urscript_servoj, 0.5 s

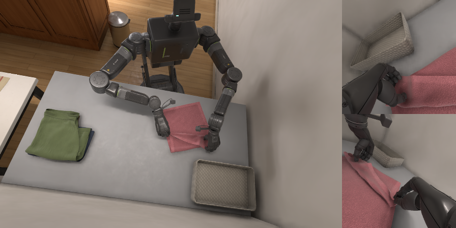R joints 98 50 -102 115 -152 55 -89, 578 -144 39, 29 19 -94, 95 2 30, 0, tips 17 44 125, 22 52 126, 8 50 126, -12 47 122, -27 49 110. L joints 97 14 -90 56 68 -67 46, 695 80 28, -14 0 -99, -99 1 14, 37, tips 15 -21 125, 21 -73 125, 4 -73 125, -13 -73 122, -27 -76 109. Torso joints 188. Base. Camera 813 -310 1039, -33 20 -92, 25 96 12
servoj([1.7079, 0.8646, -1.7801, 2.0075, -2.6482, 0.9577, -1.5510]) # right
rq_move(255) # right
set_thumb([0.017, 0.044, 0.125]) # right
set_index([0.022, 0.052, 0.126]) # right
set_middle([0.008, 0.050, 0.126]) # right
set_ring([-0.012, 0.047, 0.122]) # right
set_little([-0.027, 0.049, 0.110]) # right
servoj([1.6856, 0.2480, -1.5667, 0.9814, 1.1800, -1.1696, 0.8030]) # left
rq_move(157) # left
set_thumb([0.015, -0.021, 0.125]) # left
set_index([0.021, -0.073, 0.125]) # left
set_middle([0.004, -0.073, 0.125]) # left
set_ring([-0.013, -0.073, 0.122]) # left
set_little([-0.027, -0.076, 0.109]) # left
set_torso([0.188])
set_base([0.000, 0.000, 0.0000])

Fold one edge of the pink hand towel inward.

set_thumb([0.020, 0.084, 0.101]) # right
set_index([0.018, 0.027, 0.114]) # right
set_middle([0.005, 0.039, 0.119]) # right
servoj([1.6706, 0.2575, -1.5720, 1.0031, 1.1559, -1.1500, 0.8262]) # left
rq_move(175) # left
set_thumb([0.016, -0.027, 0.125]) # left
set_index([0.021, -0.068, 0.126]) # left
set_middle([0.004, -0.068, 0.126]) # left
set_ring([-0.013, -0.067, 0.122]) # left
set_little([-0.027, -0.072, 0.109]) # left
set_base([0.000, 0.000, -0.0002])
